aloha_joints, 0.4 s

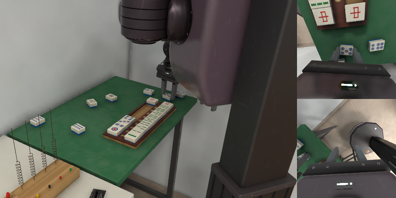R joints 87 46 -110 128 -73 -15 70, 323 -156 60, 0 0 -100, -99 -17 0, 52. L joints 88 -13 -122 55 -62 16 -78, 510 -77 21, 0 1 -100, 87 49 0, 39. Torso joints 746. Base. Camera -526 458 568, 82 -35 -44, -36 -93 6
[1.539, -0.227, -2.129, 0.961, -1.091, 0.273, -1.369, 0.35, 1.519, 0.799, -1.927, 2.226, -1.274, -0.269, 1.221, 0.47, 0.746, 0.000, 0.000, 0.000]

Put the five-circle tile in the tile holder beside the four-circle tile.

[1.607, -0.150, -2.041, 1.089, -1.160, 0.241, -1.231, 0.27, 1.520, 0.799, -1.927, 2.226, -1.275, -0.269, 1.222, 0.47, 0.746, 0.000, 0.000, 0.000]
